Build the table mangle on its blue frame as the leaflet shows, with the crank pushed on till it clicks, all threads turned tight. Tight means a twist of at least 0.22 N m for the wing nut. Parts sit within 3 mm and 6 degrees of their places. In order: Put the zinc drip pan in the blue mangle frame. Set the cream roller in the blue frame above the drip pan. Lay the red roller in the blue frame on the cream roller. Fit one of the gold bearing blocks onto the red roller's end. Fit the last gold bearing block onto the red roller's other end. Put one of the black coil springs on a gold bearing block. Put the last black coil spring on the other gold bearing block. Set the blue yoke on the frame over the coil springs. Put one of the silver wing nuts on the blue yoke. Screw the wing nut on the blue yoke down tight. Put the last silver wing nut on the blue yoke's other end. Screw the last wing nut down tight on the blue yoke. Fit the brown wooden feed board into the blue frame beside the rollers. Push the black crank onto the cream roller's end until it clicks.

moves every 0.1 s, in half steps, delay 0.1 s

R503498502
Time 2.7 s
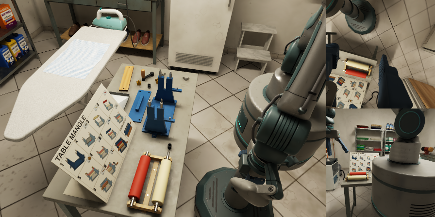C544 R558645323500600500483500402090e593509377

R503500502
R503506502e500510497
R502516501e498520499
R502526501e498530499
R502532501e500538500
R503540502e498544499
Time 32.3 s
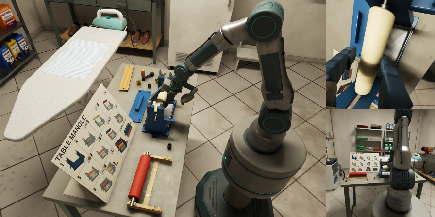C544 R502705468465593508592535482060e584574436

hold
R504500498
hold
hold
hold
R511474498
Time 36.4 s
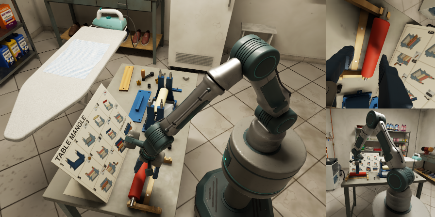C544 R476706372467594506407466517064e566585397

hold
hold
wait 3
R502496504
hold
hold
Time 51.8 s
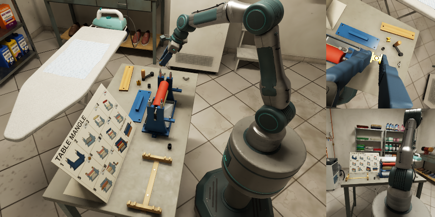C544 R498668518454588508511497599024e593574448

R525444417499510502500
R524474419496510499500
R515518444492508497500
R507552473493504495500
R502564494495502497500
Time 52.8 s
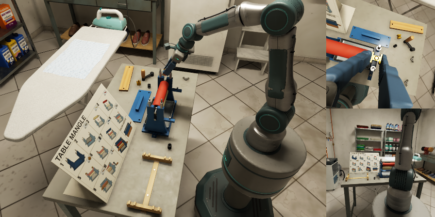C544 R503673500455589509519500598024e597571440

hold
hold
hold
R502510497
R502524497503502500500
R502534497
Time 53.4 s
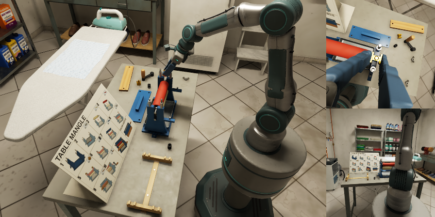C544 R503676500455589509520500598024e596571441

R502532497
R503526500
R503518500
hold
hold
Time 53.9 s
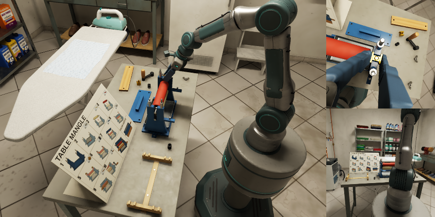C544 R503683500456589510520499598024e594572442

R502496497
hold
R502498497500500500510
R501498498500500500508
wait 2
R501498488
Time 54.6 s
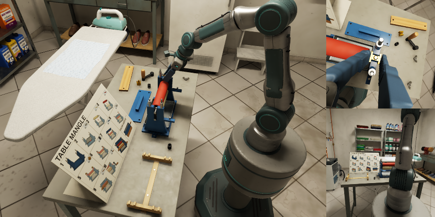C544 R504683501456589511521499598029e594572443

hold
hold
R501498491
hold
hold
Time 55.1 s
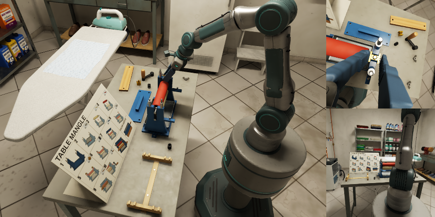C544 R504683501456589511521498598029e594572442

R510480490
R518460488
R525438489
R523432495
R514432498498500499500
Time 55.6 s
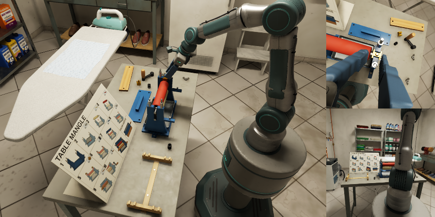C544 R507674499455589510520499598032e598570439

R504436498
R501446498
R501454498
R501468498
R501478498
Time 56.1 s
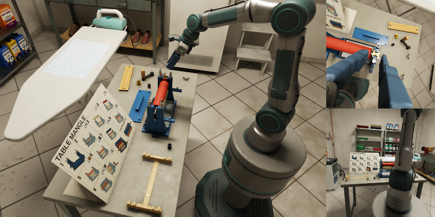C544 R508660500456589510520499598032e604569434

R501488498
hold
R502496497
hold
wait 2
R501498498 B501497500
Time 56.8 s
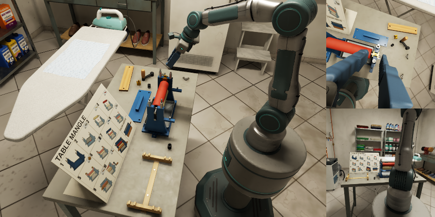C544 R508659500456589510520499598032e604568434

B504488500
B509474500
B513460500
B517449499
B519442499
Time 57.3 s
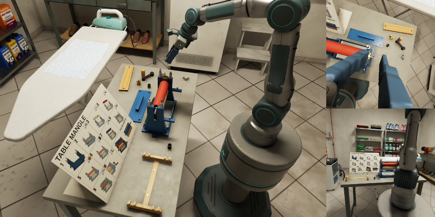C544 R505659515456589510520499598032e602569450

B521439499
B520439500
B519443500
B517450499
B513460499
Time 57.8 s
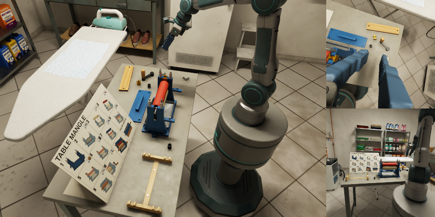C544 R501659546456589510521500598032e597568480

B509473500
B504488500
hold
hold
hold
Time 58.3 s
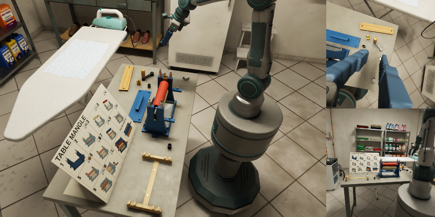C544 R500658553456589510521499598032e597568487

hold
hold
hold
R491510491506488495500
R482526484512474487500
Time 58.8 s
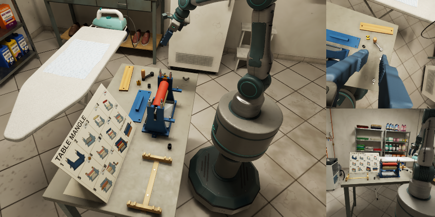C544 R500659553457590510518498598032e596569488

R467542477518458481500
R461550472522450476500
R458554470523444475500
R458556470524444473500
R458556472525442476500
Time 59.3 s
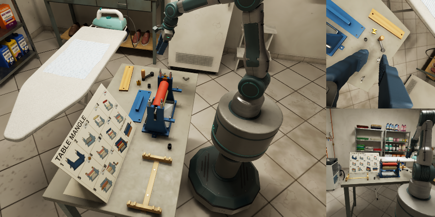C544 R491671547470595511478482596032e585572491

R457554471525442476500
R457554471525444476500
R457554471525444476500
R457554471524442477500
R455554473522442476500
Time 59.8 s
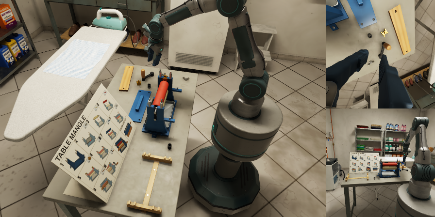C544 R478688539485597521426475562032e566580493

R455554473522444476500
R455554473524444477500
R457552471524444477500
R457550474524446477500
R460546476520452480500
